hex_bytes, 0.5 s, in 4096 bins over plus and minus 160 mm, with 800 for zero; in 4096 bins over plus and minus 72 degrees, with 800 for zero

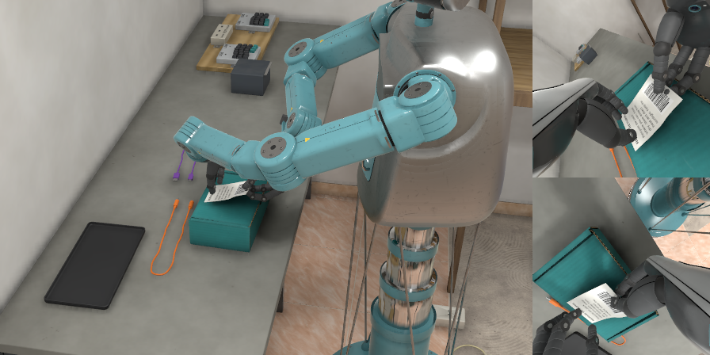R -37 1097 1643, -90 43 0, 43 90 -11, 0, tips 15 41 123, 21 50 125, 3 51 123. L -121 1094 1656, 1 100 0, -22 0 -98, 30, tips 15 -24 124, 21 -69 125, 4 -69 125. Base. Camera 2026, 0 54 84, 100 -1 0

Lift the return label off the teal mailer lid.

7FD83480B800800800FFD7F07F380D8008008008008008008037D2915800800800B0D800800800800800800800800800800800800
